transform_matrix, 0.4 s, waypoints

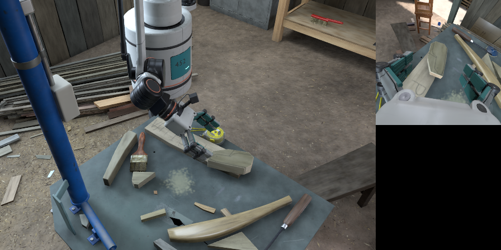R 571 -324 109, 69 38 -62, 49 -87 0, 120. Camera 1001 -901 861, -49 53 -69, 74 68 0
matrix: 0.540 0.485 0.688 0.571 0.298 -0.874 0.383 -0.324 0.787 -0.001 -0.616 0.109; gripper: 0.120

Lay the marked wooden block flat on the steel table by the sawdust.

matrix: 0.539 0.485 0.688 0.580 0.299 -0.874 0.383 -0.318 0.787 -0.001 -0.616 0.103
